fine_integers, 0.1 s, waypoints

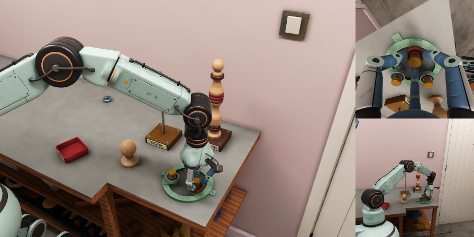R 282 -570 783, 0 0 -100, -53 85 0, 33, tips 0 -24 146, 22 12 146, -21 12 147. Base. Camera -357 -837 1496, 73 37 -57, 44 -90 -2
28194,-56983,78252,8621,-30187,34,3288,0,-2429,14622,2161,1249,14649,-2085,1205,14687,0,0,0

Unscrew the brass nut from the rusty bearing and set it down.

28192,-56987,78252,8741,-30139,43,2045,0,-1837,14623,1604,916,14657,-1382,787,14600,15,-5,2
